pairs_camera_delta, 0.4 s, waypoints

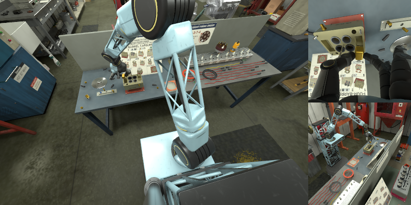R -266 -238 885, -4 20 98, -100 4 -5, 21, tips 0 -24 176, 30 106 172, 0 20 178, -30 95 177. Base. Camera 1614, 0 -55 -83

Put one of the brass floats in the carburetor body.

position x=+1 y=+19 z=+30 rotation rx=+0.0 ry=-6.1 rz=-8.4 grip=-14 thumb thumb_x=+0 thumb_y=+9 thumb_z=-3 index index_x=+0 index_y=+2 index_z=-1 middle middle_x=+0 middle_y=-15 middle_z=-5 ring ring_x=+0 ring_y=+0 ring_z=+0 | base forward=+0 left=+0 turn_left=+0.0
